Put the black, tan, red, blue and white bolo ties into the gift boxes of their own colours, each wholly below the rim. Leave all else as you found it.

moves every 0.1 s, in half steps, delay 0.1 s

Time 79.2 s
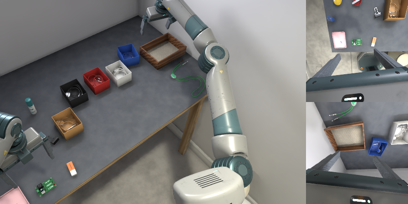C552 R516718532488594533408503460128e570680443 L412721342500600500567500574128e400674260

R511494495499500498500
hold
hold
hold
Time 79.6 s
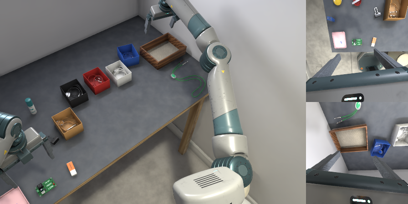C552 R519716532490594532408504460128e571680442 L412721342500600500567500574128e400674260

hold
hold
R498498496
hold
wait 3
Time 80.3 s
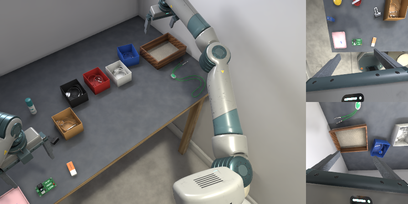C552 R519716532490594532408504460128e570679442 L412721342500600500567500574128e400674260

hold
hold
hold
hold
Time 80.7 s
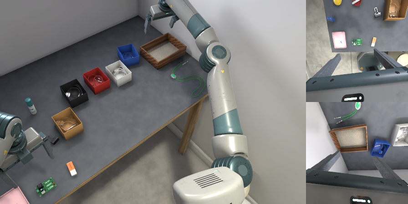C552 R519716532490594532408504460128e570679442 L412721342500600500567500574128e400674260

hold
